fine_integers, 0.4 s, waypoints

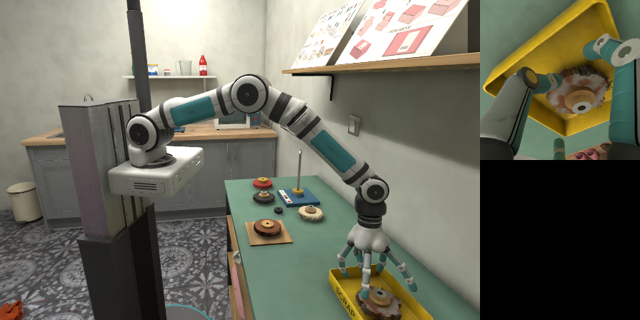R 735 -103 882, 6 -12 -99, 33 -94 13, 137, tips 0 -10 145, 51 -17 146, 66 89 134, -66 88 134, -51 -16 147. Base. Camera 493 -767 1413, -17 94 -30, 98 18 0
73531,-10309,88229,29727,5084,578,13743,0,-970,14465,5075,-1682,14639,6612,8883,13368,-6576,8780,13419,-5142,-1589,14701,0,0,0

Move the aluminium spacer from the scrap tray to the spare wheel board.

73499,-10375,88990,29739,5083,527,14130,0,-1370,14665,5087,-1681,14630,6512,8983,13468,-6576,8980,13419,-5022,-1674,14642,-6,5,0
